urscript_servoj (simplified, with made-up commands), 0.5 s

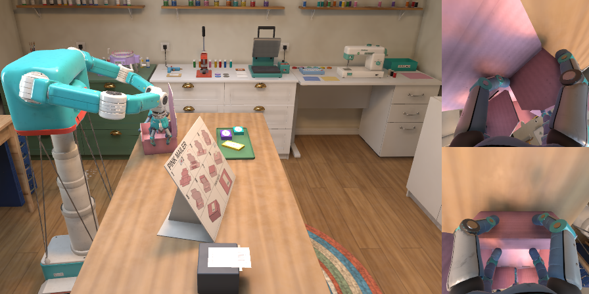R joints 75 36 -79 85 88 -72 -79, 449 -97 65, -2 14 -99, -79 60 10, 74, tips 0 -43 123, 44 0 123, 0 45 123, -45 0 123. L joints 48 48 -63 97 -92 48 52, 424 112 26, 8 -63 -77, 99 12 1, 126, tips 0 81 117, 21 0 122, 0 -93 111, -85 0 117. Torso joints 502. Base. Camera 565 -1668 773, 10 90 -43, 99 -10 1
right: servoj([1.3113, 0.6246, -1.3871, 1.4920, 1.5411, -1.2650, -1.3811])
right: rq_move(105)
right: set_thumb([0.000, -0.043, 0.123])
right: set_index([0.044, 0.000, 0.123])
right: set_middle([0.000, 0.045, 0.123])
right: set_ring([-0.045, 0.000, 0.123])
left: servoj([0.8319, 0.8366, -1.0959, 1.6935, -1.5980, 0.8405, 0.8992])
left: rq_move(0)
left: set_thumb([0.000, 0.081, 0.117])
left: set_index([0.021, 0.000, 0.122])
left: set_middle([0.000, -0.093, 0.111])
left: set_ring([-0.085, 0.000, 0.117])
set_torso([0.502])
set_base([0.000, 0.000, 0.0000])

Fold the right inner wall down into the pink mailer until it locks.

right: servoj([1.3542, 0.5418, -1.4495, 1.4342, 1.4867, -1.3424, -1.3241])
right: rq_move(222)
right: set_thumb([0.000, -0.014, 0.115])
right: set_index([0.005, 0.000, 0.110])
right: set_middle([0.000, 0.006, 0.110])
right: set_ring([-0.006, 0.000, 0.110])
left: servoj([0.8154, 0.8221, -1.1022, 1.6756, -1.5990, 0.8256, 0.8837])
left: set_thumb([0.000, 0.077, 0.119])
left: set_index([0.042, 0.000, 0.126])
set_base([0.000, 0.000, 0.0001])
